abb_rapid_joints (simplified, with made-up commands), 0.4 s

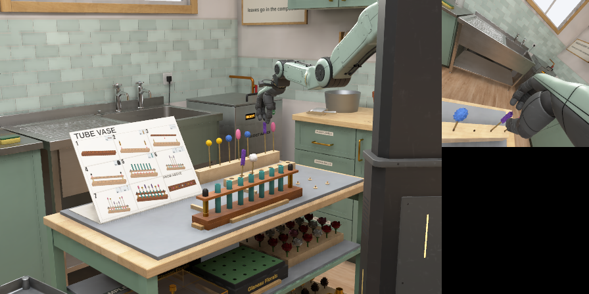R joints -20 49 45 0 -51 0, 848 300 216, 10 4 -99, 94 33 11, 30, tips 19 32 148, 30 81 150, 8 81 150, -13 48 80. Torso joints 812. Base. Camera -1382 484 592, 98 0 -22, 0 -100 -1
MoveAbsJ [-20.0,49.4,45.0,-0.1,-51.0,0.4], v10, fine, tool0;
g_MoveTo 30.1;
Set_thumb [19.0,31.9,148.3];
Set_index [30.4,81.2,149.6];
Set_middle [8.4,81.0,149.7];
Set_ring [-13.2,48.4,79.6];
Set_torso [811.7];
Set_base [0.0,0.0,0.0];

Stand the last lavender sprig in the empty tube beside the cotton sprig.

MoveAbsJ [-20.1,51.7,35.0,-1.0,-43.9,1.3], v100, fine, tool0;
g_MoveTo 17.2;
Set_thumb [19.7,37.9,148.3];
Set_index [30.4,73.9,149.6];
Set_middle [8.4,72.1,149.7];
Set_ring [-13.2,48.4,78.9];
